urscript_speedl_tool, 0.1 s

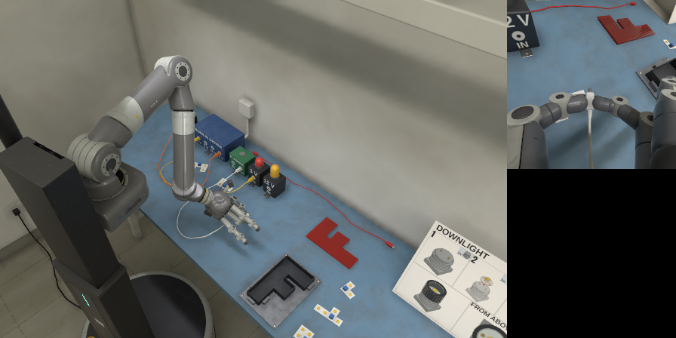R -37 1248 991, 78 63 3, 21 -21 -95, 6, tips 0 -17 157, 30 108 170, 0 11 159, -30 125 156. Base. Camera 1324, 0 71 71, 100 1 0

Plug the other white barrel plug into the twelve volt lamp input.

speedl(in_tool([0.080, -0.133, 0.057, 0.53, 0.15, -0.41]), a=5)
rq_move(255)
set_thumb([0.000, 0.000, 0.000])
set_index([0.000, 0.000, 0.000])
set_middle([0.000, 0.000, 0.000])
set_ring([0.000, 0.000, 0.000])
set_base([0.000, 0.000, 0.00])
